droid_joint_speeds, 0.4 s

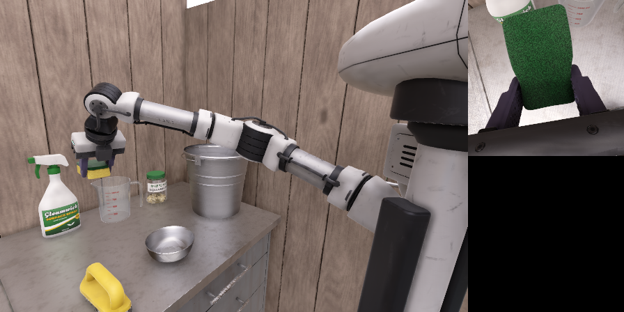R joints -37 106 -85 56 -105 84 55, 595 660 254, 42 33 -85, 62 -79 0, 49. Torso joints 687. Camera -62 370 453, 96 -14 -23, -13 -99 4

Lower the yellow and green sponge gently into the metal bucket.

[0.31, 0.19, 0.17, 0.05, 0.17, 0.17, -0.22, 0.56, 0.000]
